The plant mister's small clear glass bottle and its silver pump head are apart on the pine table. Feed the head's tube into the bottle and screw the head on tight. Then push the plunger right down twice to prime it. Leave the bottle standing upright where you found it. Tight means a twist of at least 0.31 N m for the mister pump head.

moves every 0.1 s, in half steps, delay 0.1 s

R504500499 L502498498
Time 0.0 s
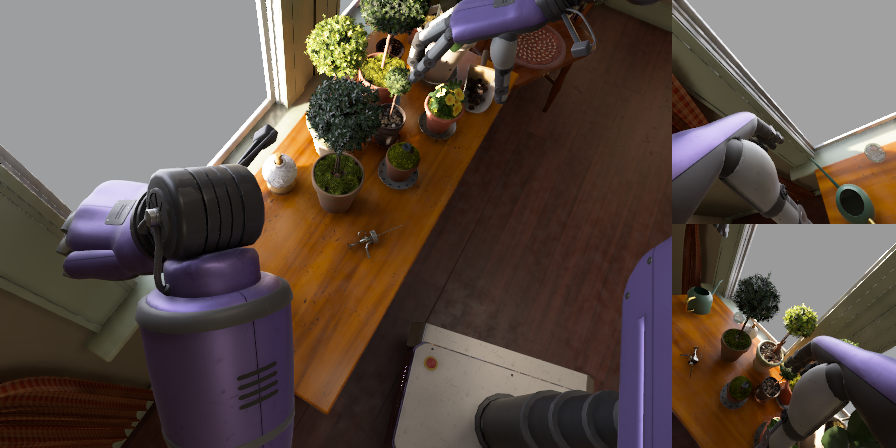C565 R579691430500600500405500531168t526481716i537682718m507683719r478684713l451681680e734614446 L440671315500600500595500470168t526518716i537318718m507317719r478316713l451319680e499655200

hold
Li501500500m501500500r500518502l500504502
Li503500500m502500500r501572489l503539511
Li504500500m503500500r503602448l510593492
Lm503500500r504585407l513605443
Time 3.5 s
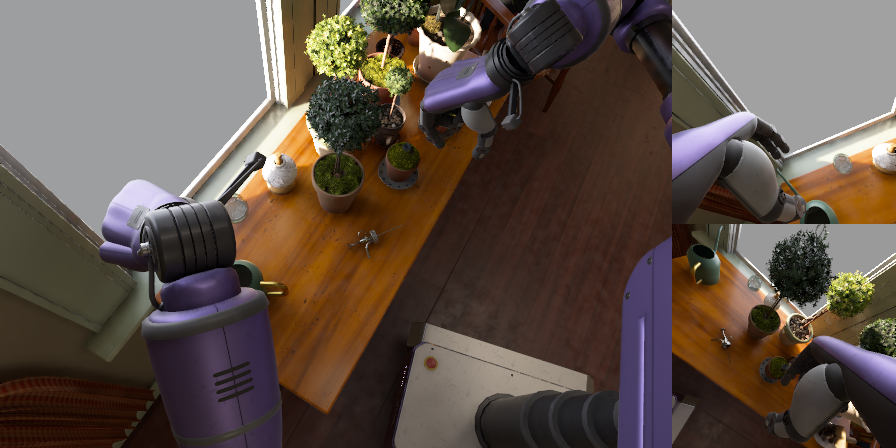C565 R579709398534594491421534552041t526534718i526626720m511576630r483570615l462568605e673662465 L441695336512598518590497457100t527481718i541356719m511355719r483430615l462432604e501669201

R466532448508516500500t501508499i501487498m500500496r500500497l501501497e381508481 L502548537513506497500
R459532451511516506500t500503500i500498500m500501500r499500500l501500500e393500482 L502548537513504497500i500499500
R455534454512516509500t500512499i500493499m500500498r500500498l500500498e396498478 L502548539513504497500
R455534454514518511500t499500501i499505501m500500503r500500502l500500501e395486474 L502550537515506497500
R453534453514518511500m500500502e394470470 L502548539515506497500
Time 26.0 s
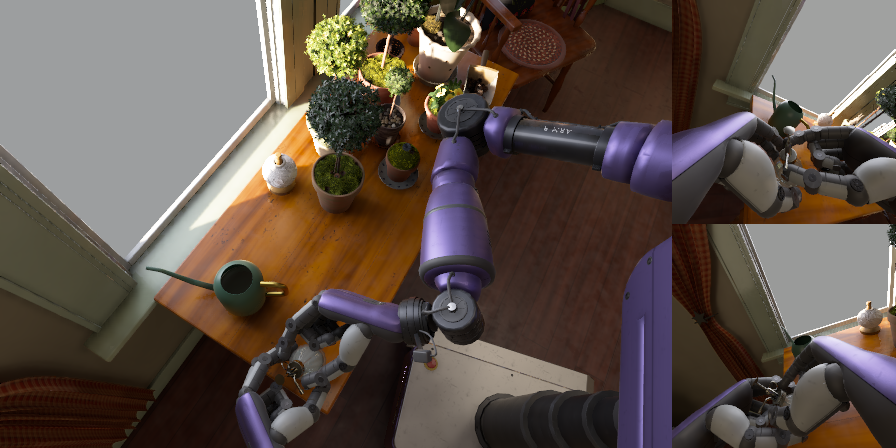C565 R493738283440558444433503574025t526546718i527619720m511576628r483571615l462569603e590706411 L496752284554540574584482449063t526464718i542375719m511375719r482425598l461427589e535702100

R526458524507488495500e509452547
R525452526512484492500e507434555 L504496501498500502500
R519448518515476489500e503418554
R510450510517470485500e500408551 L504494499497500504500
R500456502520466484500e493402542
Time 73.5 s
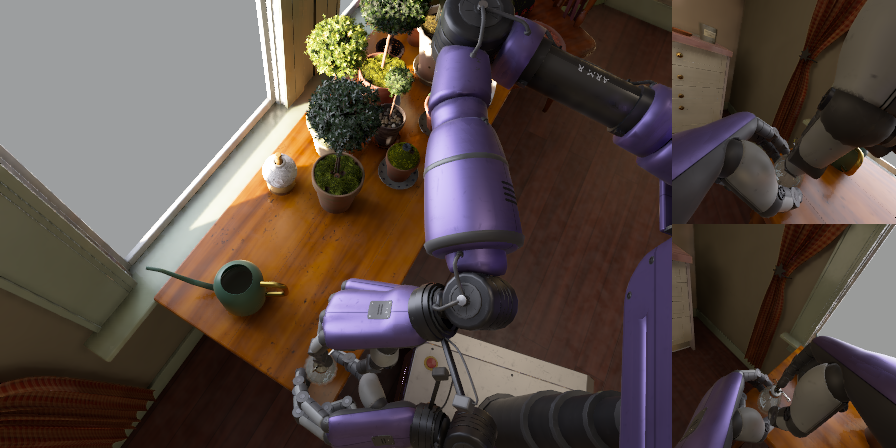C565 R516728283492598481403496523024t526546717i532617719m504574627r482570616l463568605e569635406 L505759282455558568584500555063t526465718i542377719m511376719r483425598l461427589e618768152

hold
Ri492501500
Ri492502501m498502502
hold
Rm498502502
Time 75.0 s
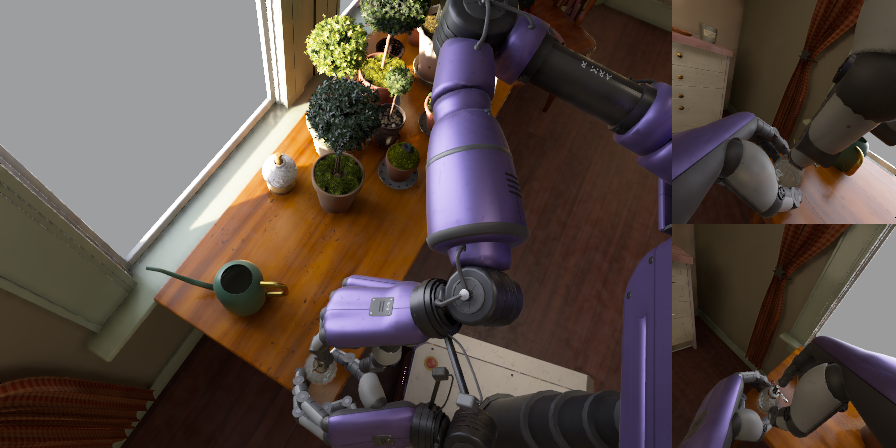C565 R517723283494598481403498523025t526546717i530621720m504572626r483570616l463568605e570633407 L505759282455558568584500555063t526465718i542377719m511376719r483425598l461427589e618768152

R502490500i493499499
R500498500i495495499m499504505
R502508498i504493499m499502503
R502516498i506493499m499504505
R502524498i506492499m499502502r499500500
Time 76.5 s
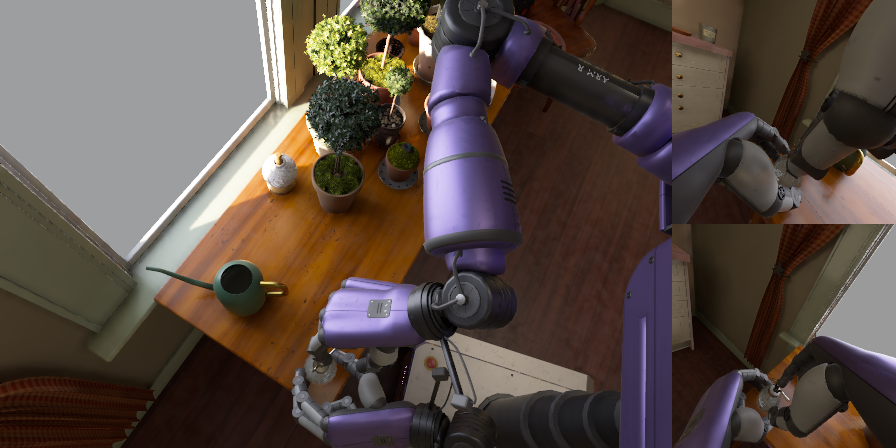C565 R516728283492598481403496524023t526546717i531617719m503572625r481570616l463568605e569636406 L505758282455558569584500555063t526465718i542376719m511375720r483425598l461427589e618768151

Ri494496500m499504504
Ri493496500m499502503
Rm499504505
Rm499502503
Ri495497500m499504505
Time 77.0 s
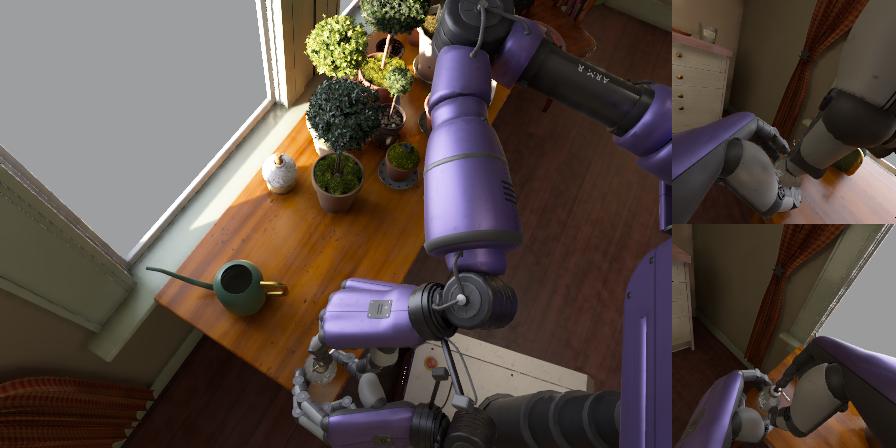C565 R516728283491598481403496524022t526546717i530617719m503571624r481570616l463568605e569636406 L505759282455558568584500555063t526465718i542376719m511376719r483425598l461427589e618768151

Rm499503503
Rm499504505
Rm499503503
Ri494498500m499504505
Rm499503503
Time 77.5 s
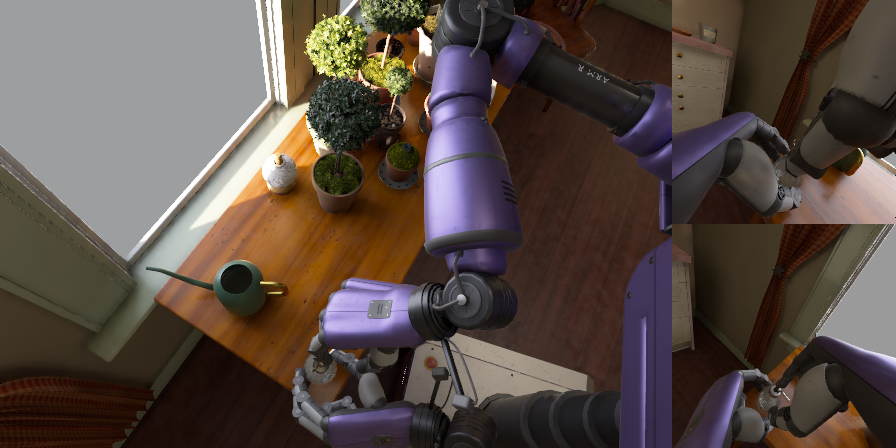C565 R516728283491598481403496524022t526546717i530617720m503571623r481570616l463568605e569636406 L505759282455558568584500555063t526465718i542376719m511376719r483425598l461427589e618768152

Rm499504505
Rm499503503
Rm499504505
Rm499503503
Rm499504505
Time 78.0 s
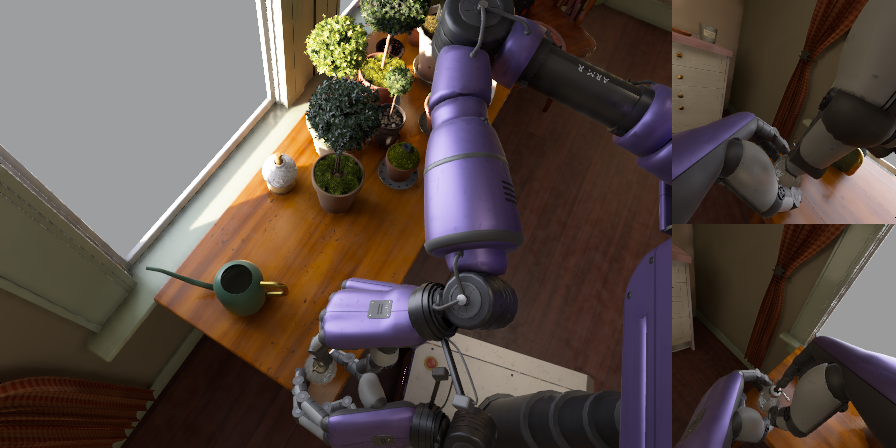C565 R516728283491598481403496524022t526546717i529618720m503571623r481570616l463568605e569636406 L505759282455558568584500555063t526465718i542376719m511376719r483425598l461427589e618768152

Rm499503503
Ri494498500m499504506
Rm499503504
Rm499504506
Ri494499500m499503503
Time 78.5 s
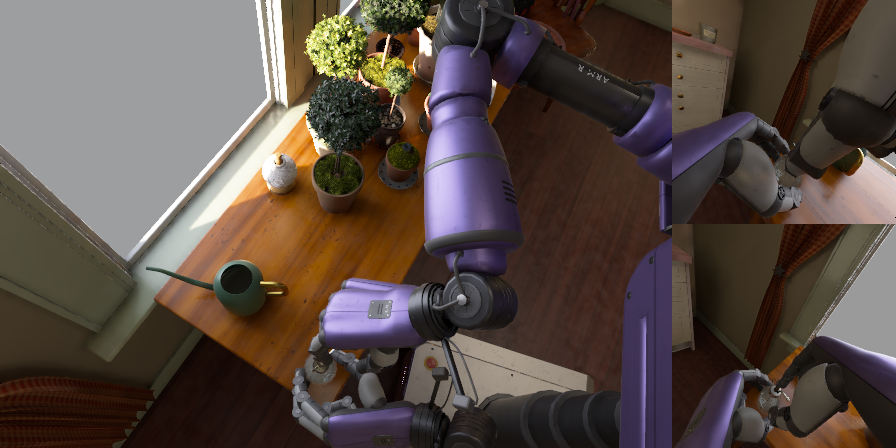C565 R516728283491598481403496524022t526546717i529618720m503570623r481570616l463568605e569635406 L505759282455558568584500555063t526465718i542376719m511376719r483425598l461427589e618768152

Rm499504505
Rm499503503
Rm498504506
Rm499503503
Rm499504505
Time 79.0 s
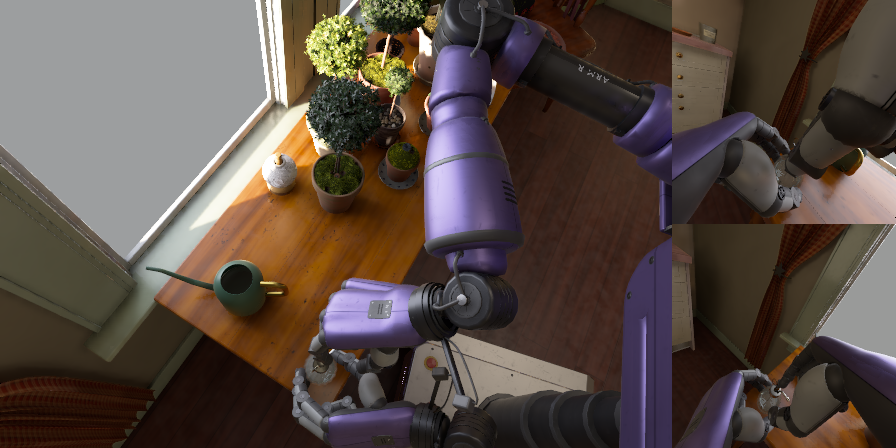C565 R516728283491598481403496524022t526546717i529618720m503570623r481570616l463568605e569636406 L505759282455558568584500555063t526465718i542376719m511376719r483425598l461427589e618768152

Rm499503503
Rm498504506
Rm499503504
Rm499504506
Rm499503503
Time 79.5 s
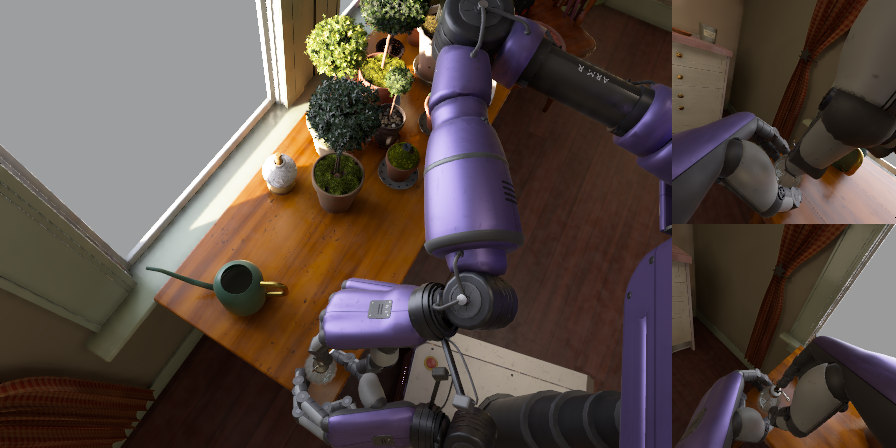C565 R516728283491598481403496524022t526546717i529618720m503570623r481570616l463568605e569636406 L505759282455558568584500555063t526465718i542376719m511376719r483425598l461427589e618768152

Rm499505505
Rm499503503
Rm499504506
Rm499503504
Rm498504506
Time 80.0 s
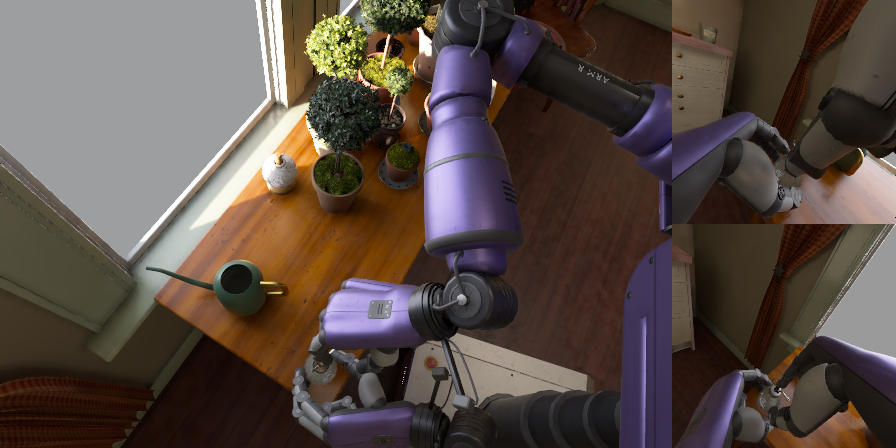C565 R516728283491598481403496523022t526546717i529618720m503570623r481570616l463568605e569636406 L505759282455558568584500555063t526465718i542376719m511376719r483425598l461427589e618768152

Rm499503503
Rm499505505
Rm499503503
Rm499504506
Ri494500500m499503504
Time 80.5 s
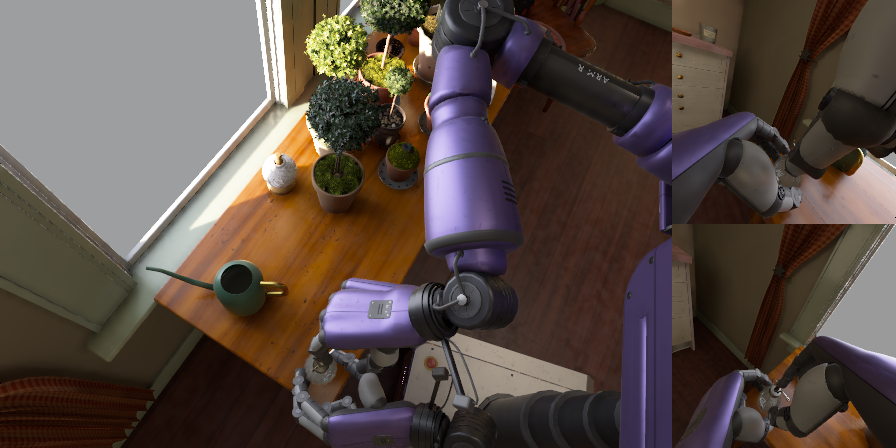C565 R516728283491598481403496523022t526546717i529618720m503571623r481570616l463568605e569636406 L505759282455558568584500555063t526465718i542376719m511376719r483425598l461427589e618768152

Rm499504506
Rm499503503
Rm498504505
Rm499503503
Rm499504506
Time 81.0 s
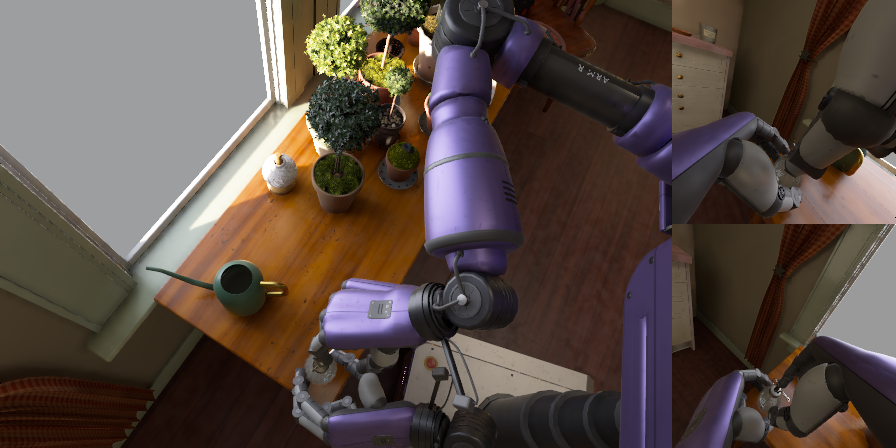C565 R516728283491598481403496523022t526546717i529618720m503570623r481570616l463568605e569636406 L505759282455558568584500555063t526465718i542376719m511376719r483425598l461427589e618768152

Rm499503504
Rm498504506
Rm499503503
Rm499505505
Rm499503503
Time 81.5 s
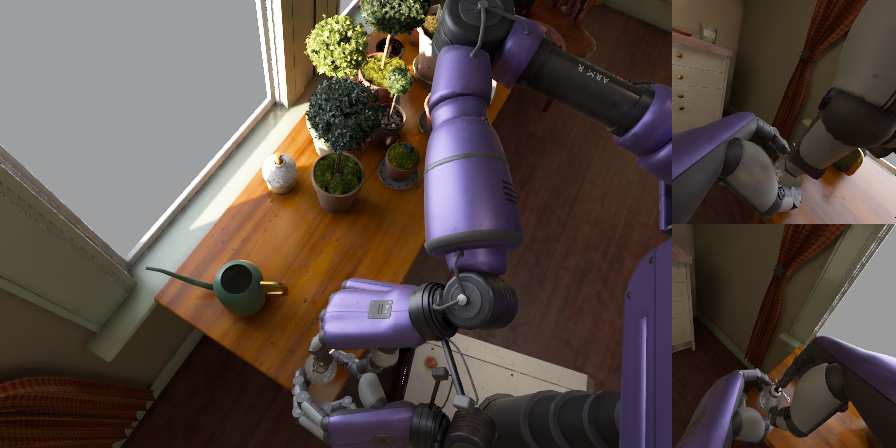C565 R516728283491598481403496523022t526546717i529618720m503570623r481570616l463568605e569636406 L505759282455558568584500555063t526465718i542376719m511376719r483425598l461427589e618768152

Rm499504506
Rm499503504
Rm499504506
Rm499503503
Rm498504505
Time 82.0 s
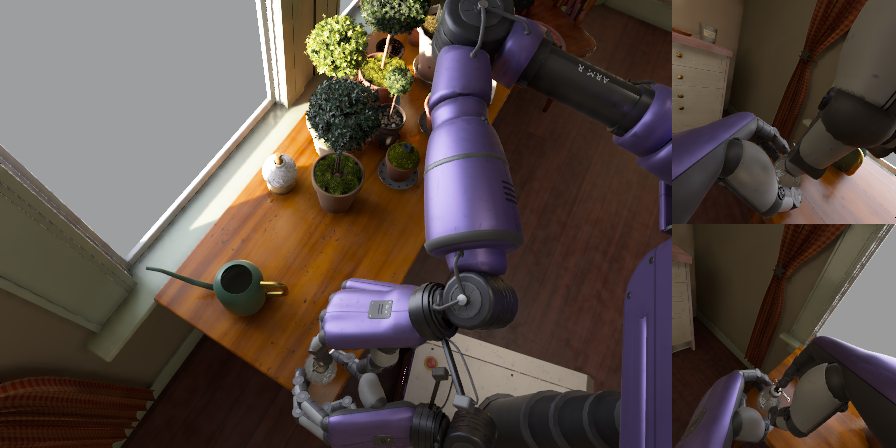C565 R516728283491598481403496523023t526546717i529618720m503570623r481570616l463568605e569636406 L505759282455558568584500555063t526465718i542376719m511376719r483425598l461427589e618768152

Rm499503503
Rm499504506
Ri493499501m499503504
Rm499504506
Rm499503503
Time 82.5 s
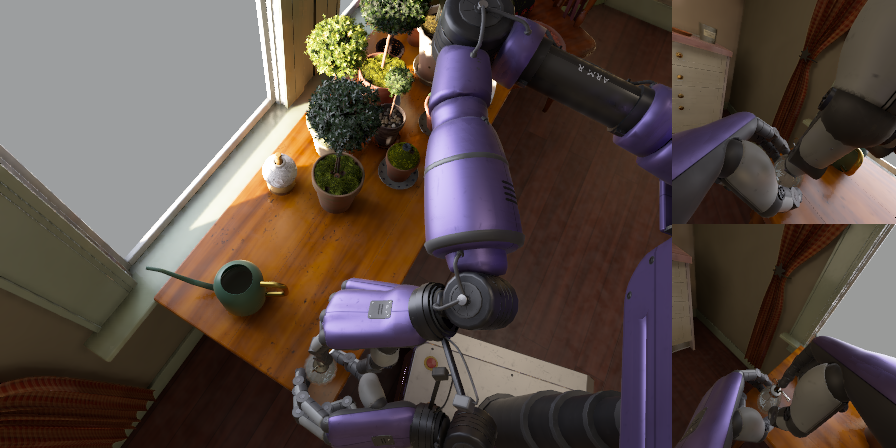C565 R516728283491598481403496523022t526546717i529618720m503570623r481570616l463568605e569635406 L505759282455558568584500555063t526465718i542376719m511376719r483425598l461427589e618768152

Rm499505506
Rm499503504
Rm498505506
Ri494499499
Rm498504504
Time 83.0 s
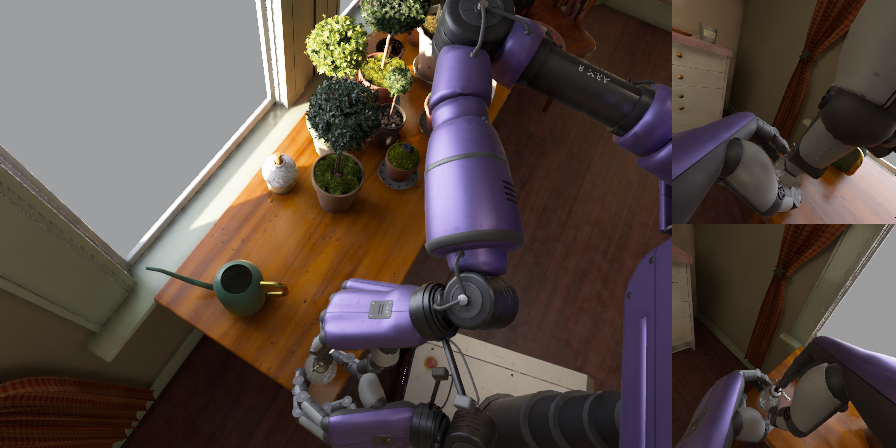C565 R516728283491598481403496523022t526546717i528618720m503569622r481570616l463568605e569635406 L505759282455558568584500555063t526465718i542376719m511376719r483425598l461427589e618768152

Rm499505506
hold
Rm499503504
Rm499505506
hold
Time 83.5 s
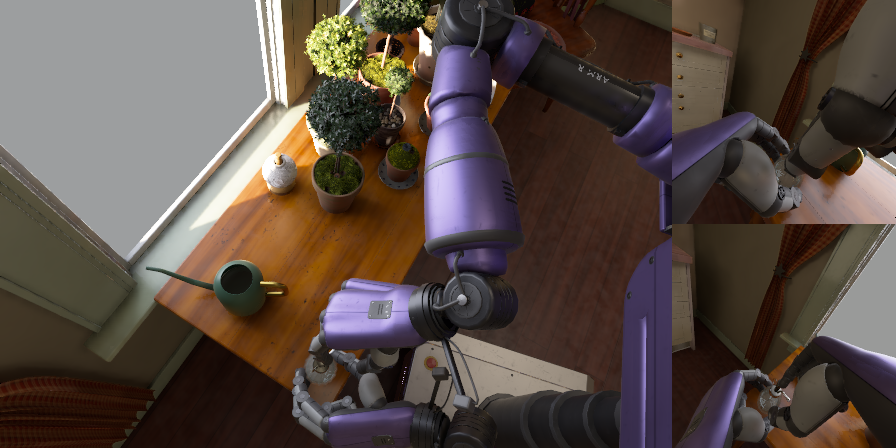C565 R516728283491598481403496523022t526546717i528618720m503570622r481570616l463568605e569636406 L505759282455558568584500555063t526465718i542377719m511376719r483425598l461427589e618768152

Rm499503504
Rm499505506
Rm499504506
Rm499503504
Rm499505506
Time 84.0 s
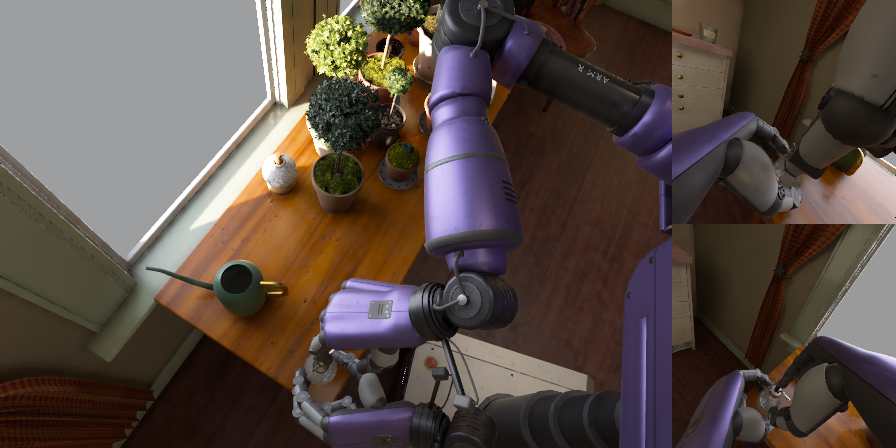C565 R516728283491598481403496523022t526546717i528618720m503570622r481570616l463568605e569636406 L505759282455558568584500555063t526465718i542377719m511376719r483425598l461427589e618768152

hold
Rm499503504
Rm499505506
Ri494498500
Rm499503504
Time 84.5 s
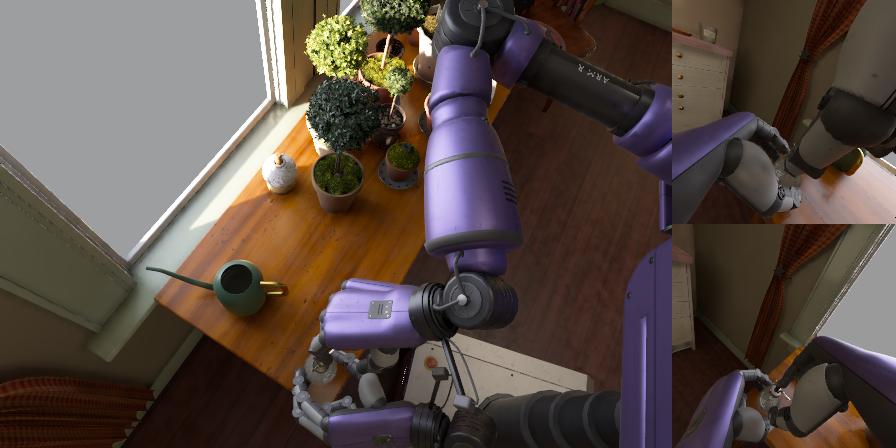C565 R516728283491598481403496523022t526546717i528619720m503570622r481570616l463568605e569636406 L505759282455558568584500555063t526465718i542377719m511376719r483425598l461427589e618768152

Rm499505506
hold
Rm499503504
Rm499505506
hold
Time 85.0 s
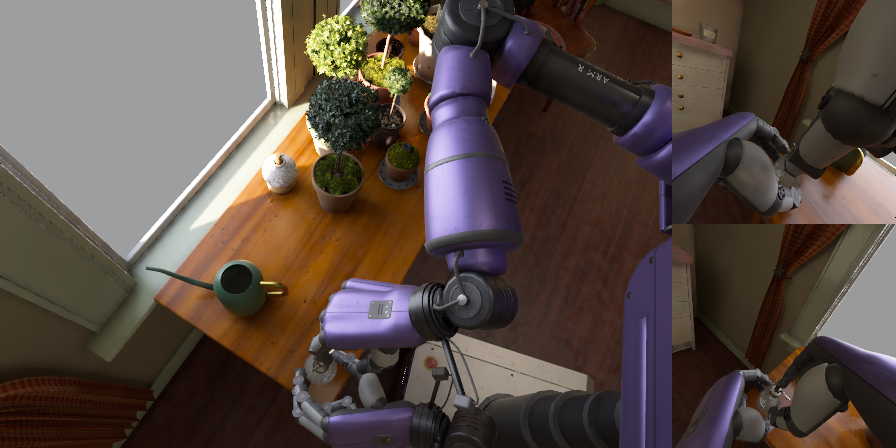C565 R516728283491598481403496523022t526546717i528618720m503570622r481570616l463568605e569636406 L505759282455558568584500555063t526465718i542377719m511376719r483425598l461427589e618768152

Rm499503504
Rm499505506
hold
Rm499503504
R506518501m499505506
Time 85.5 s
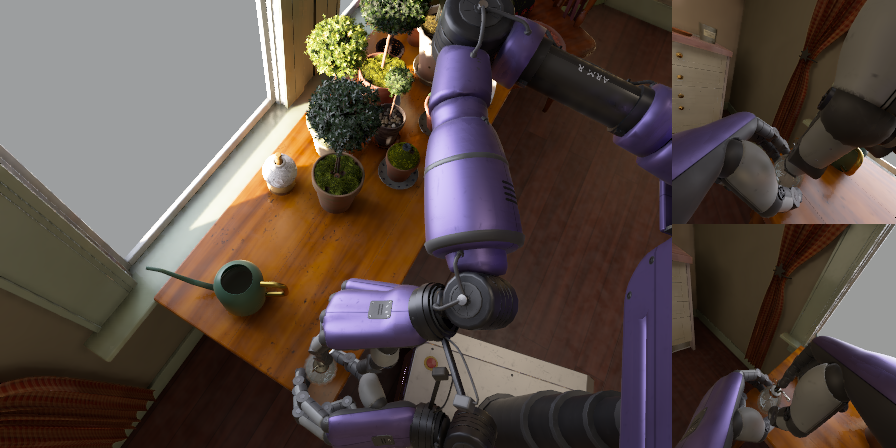C565 R516728283491598481403496523022t526546717i528618720m503570622r481570616l463568605e569636406 L505759282455558568584500555063t526465718i542377719m511376719r483425598l461427589e618768152

R506510501
R506494501m499503504
R506478501m499505506
R505466503501502494500i495496499e508480512
R504460509501504494500m498503504e510476512 Le486504507
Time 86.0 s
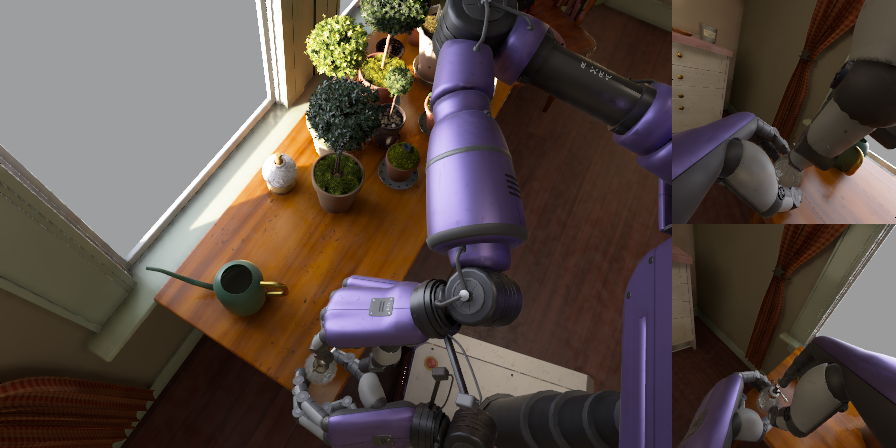C565 R517724283493598481403498523023t526546717i528620720m503570622r481570616l463568605e569634407 L505759282455558568584500555063t526465718i542377719m511376719r483425598l461427589e618768152

R510454522501508496500i495494499m498505506e514480519
R515450536500510498500i503496499m498504506e524480532 Le487502505
R520448553500514500500i506496499m499503504e533474540
R527454567500520498500i506496499m499505506
R527454575500522498500i504497499m500503503
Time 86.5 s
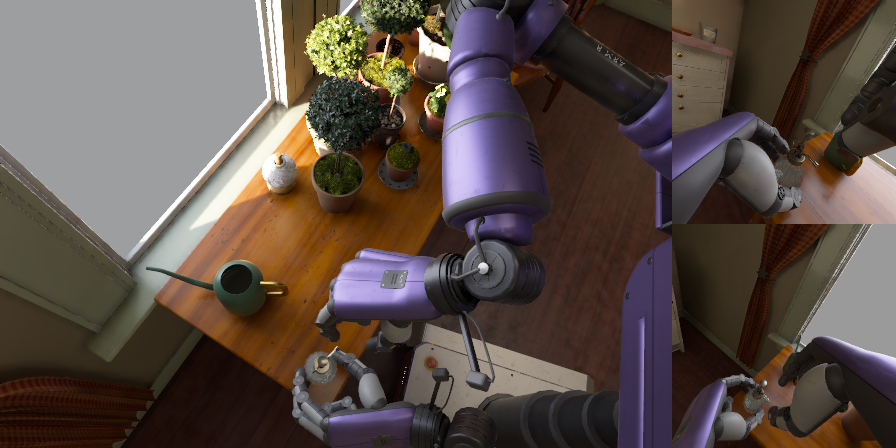C565 R520711293492598481406499533024t526546717i533621720m502572625r481570616l463568605e574624412 L505758281455557569584500555063t526465718i542377719m511376719r483425598l461427589e617769152

R527452577501522496500i502498500m500503504e543482548
R529454578503522496500m500502502r499500499e544476544
R529454578505524497500m500501502e542476542
R531456578503524496500m500501502e545482540
R528454579503522496500e547486538
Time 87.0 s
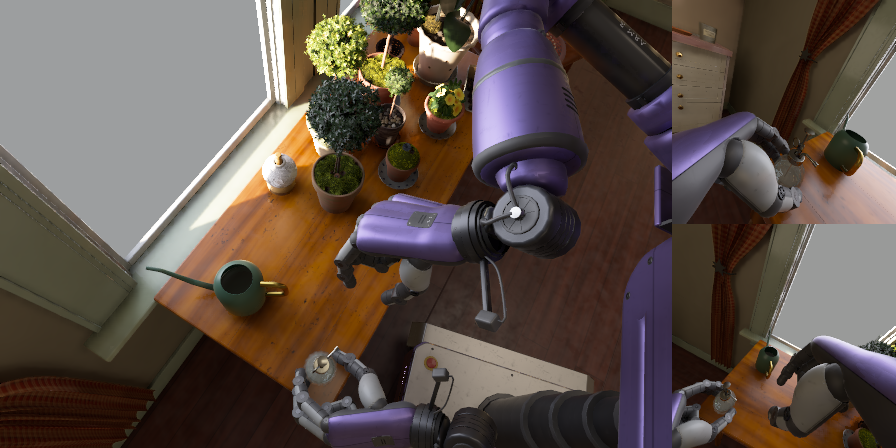C565 R527698315488598482415500553025t526546717i537621720m502574627r480570616l462568605e587617425 L505758282455557569584500555063t526465718i542377719m511376719r483425598l461427589e617769151

R527456575505520497500r499500500e546486536
R525458568505520497500e541486531
R520466553505518497500r500500499e528492522
R516474540503514496500e521494515
R510486522e511502508
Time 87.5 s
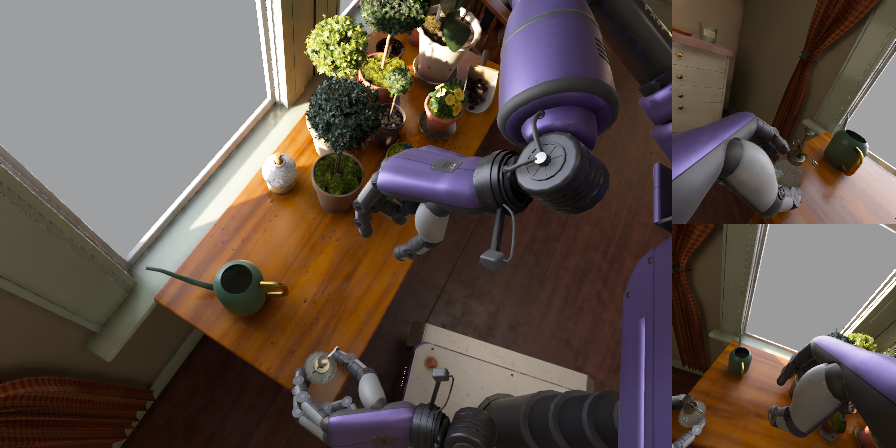C565 R533688333486598484426500568025t526546717i537621720m502574627r480570616l462568605e601612436 L505758282455557569584500555063t526465718i542377719m511376719r483425598l461427589e618769151

R504494509504502499500
Rr499500500
hold
hold
hold
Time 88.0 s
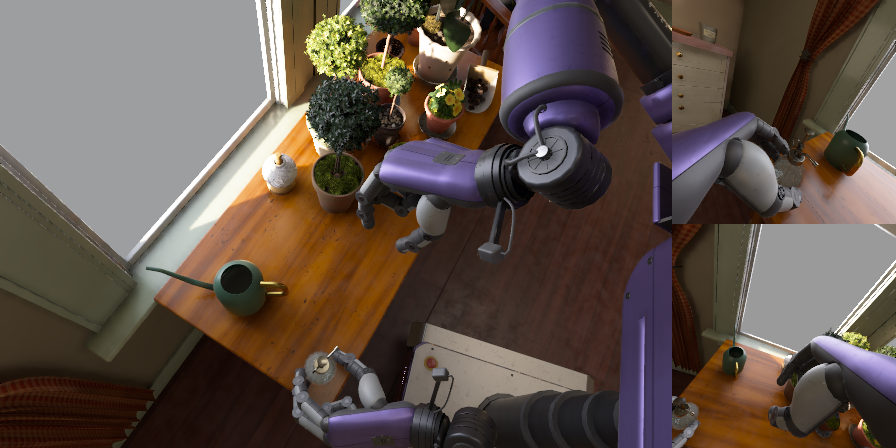C565 R534687335486598486428500569025t526546717i537621720m502574627r480570616l462568605e603610436 L505758282455558569584500555063t526465718i542377719m511376719r483425598l461427589e618769152

hold
Rl501500499 Li498514497m500514496
Lt502479496i498507498m500507497r500501503l501501503
Lt501495499i499497500m500497499r500504511l501502505
Lt500504500i499491500m500492500r500503509l501503513
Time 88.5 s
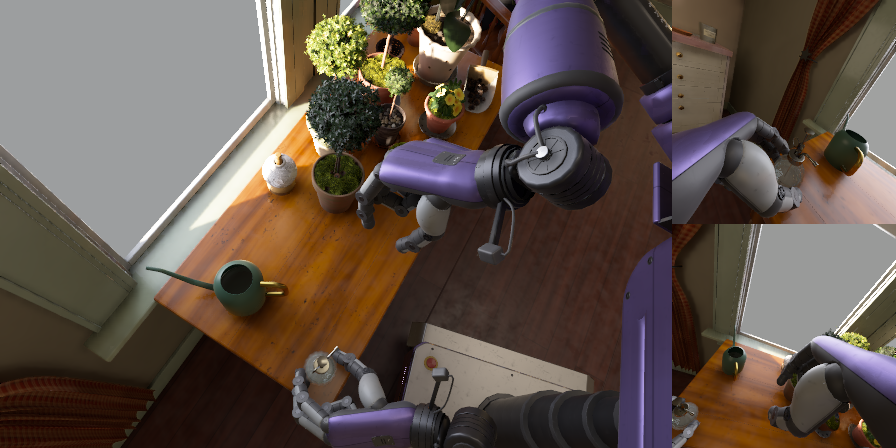C565 R534687336486598486428500569025t526546717i537621720m501574627r480570616l461568605e602610436 L505758282455558569584500555064t526465718i542375719m511375719r483426600l462428591e618769152

Lt500505500i500492500m500492500r500503512l501503511
Lt500506500i500493500m500494500r500501508
Lt500503500i500498500m500498500r500501505l501500503
Lt500501500m500501500r500500502l501500501
Li500501500
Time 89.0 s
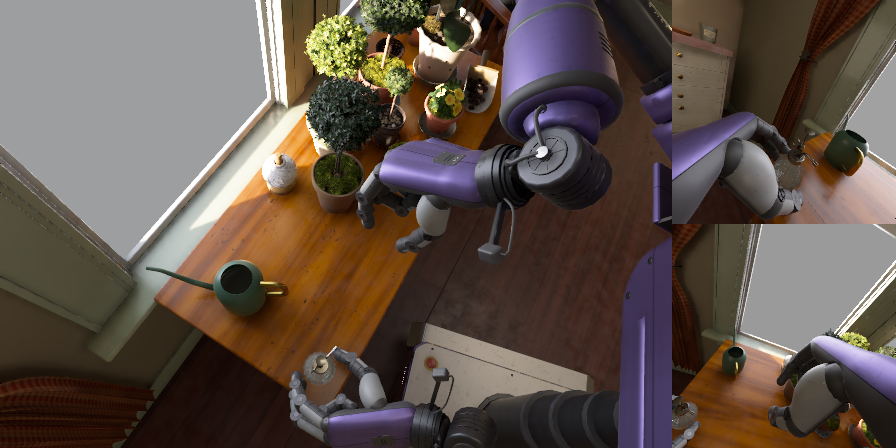C565 R534687336486598486428500569025t526546717i537621720m501574627r480570616l461568605e602610436 L505758282455557569584500555078t526470718i541366720m511366719r483430615l463431604e618769151

Lt500499500i500501500
L502500500498500500500
L502498500495500497500e461500518
L502494502488500491500e435500527
L499494504480500488500e409498542
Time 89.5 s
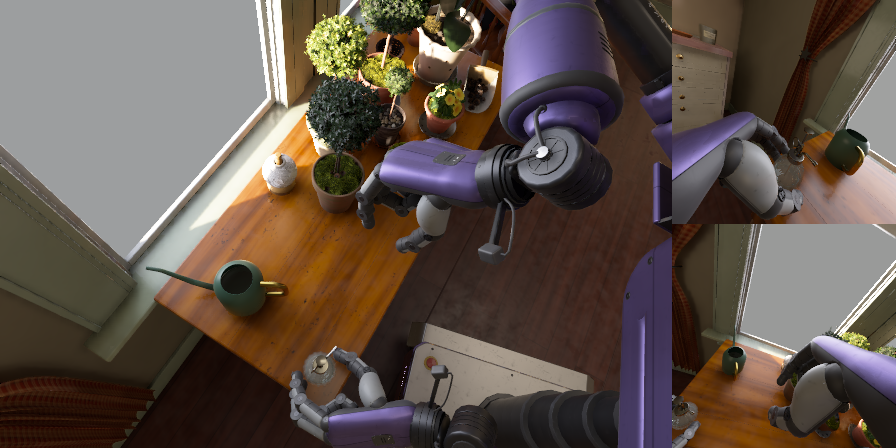C565 R534687336486598486428500569025t526546717i537621720m501574627r480570616l461568605e602610436 L505758281456560567583500555077t526469718i541367720m511367719r483430615l463432604e616769152

L501492506475502484500e391492553
R502498498 L501494506473502482500e389488563
L499492506475502483500
L501494506479502483500
L503494505484502488500e455490548
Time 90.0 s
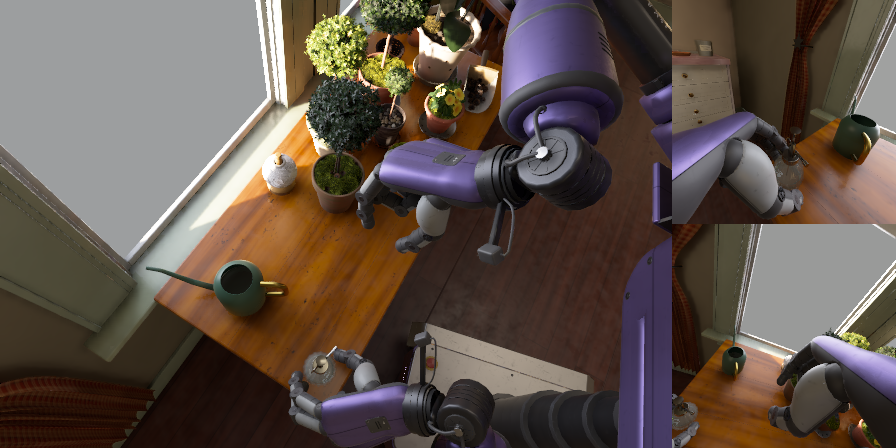C565 R534687335486598486428499569025t526546717i537621720m501574627r480570616l461568605e602610436 L505758282465578552583500556076t526469718i541367720m511367719r483430615l463432604e595768165

hold
R503498496l502500500
hold
hold
hold
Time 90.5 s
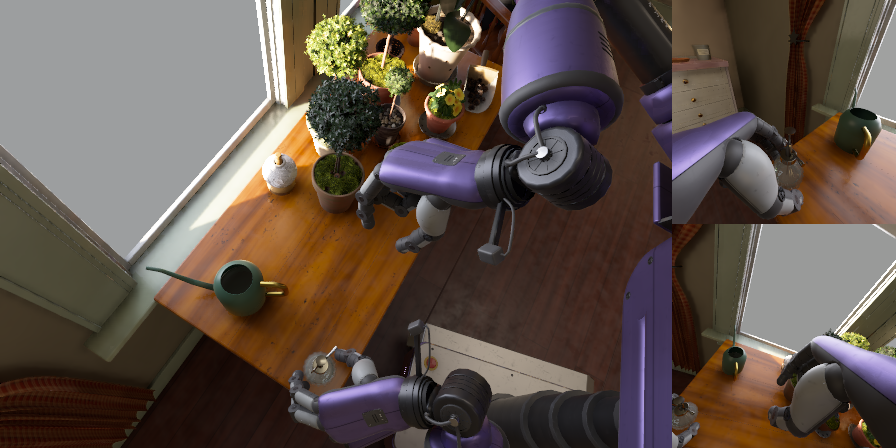C565 R534687335486598486428500569025t526546717i537621720m501574627r480570616l462568605e602610436 L506758282468582548583500555076t526469718i541367720m511367719r483430615l463432604e590767170

hold
hold
hold
hold
hold
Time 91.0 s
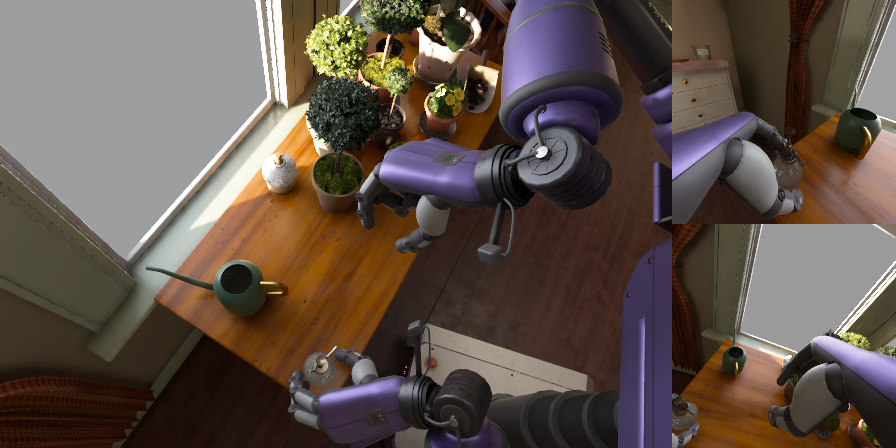C565 R534687335486598486428500569025t526546717i537621720m501574627r480570616l462568605e602610436 L506758282468582548583500555076t526469718i541367720m511367719r483430615l463432604e590767170

Rl501500500
hold
hold
Lt500491500i500509500m500508500
Lt500488500i500512500m500512500
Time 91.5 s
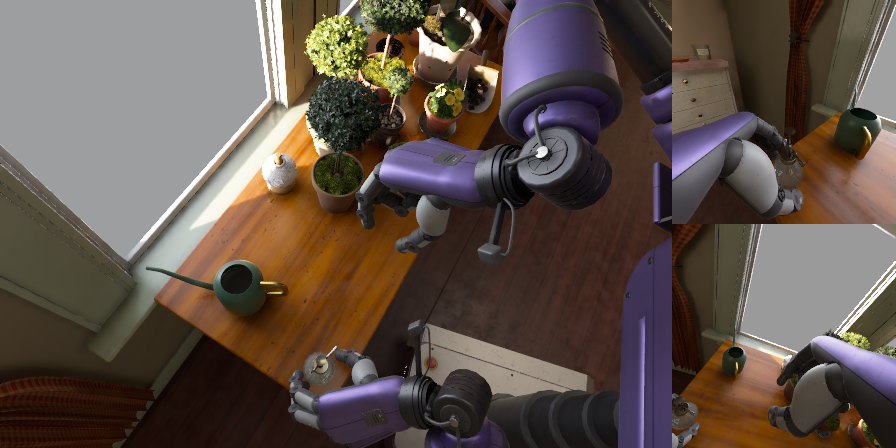C565 R534687335486598486428500569025t526546717i537621720m501574627r480570616l461568605e602610436 L506758282468582548583500555076t526469718i541367720m511367719r483430615l463432604e590767170

Lt500495500i500501500m500506500
L502500500t501494499i499501499m500500499r500500499l500500499
L502500500t502482496i499506498m500504497r500499495l500499496
Lt502471493i499513497m500510496r500500495l501499495
Lt502469493i499517497m499515496r500500495l502499496
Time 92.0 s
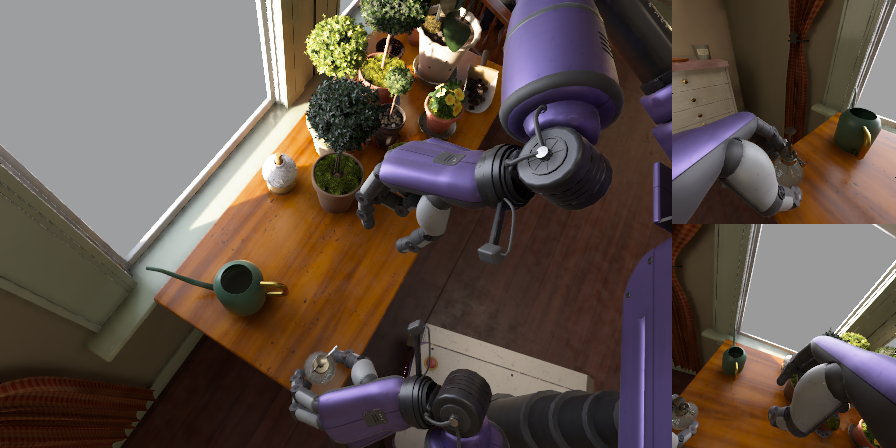C565 R534687335486598486428500569025t526546717i537621720m501574627r480570616l461568605e602610436 L506758282468582548583500555065t527462718i542371719m511372719r483429612l462431601e590767170

Lr500500495l501499496
Lr500499495l501499496
Lr499499495l500499496
Lm500515496r499499495l500499496
hold
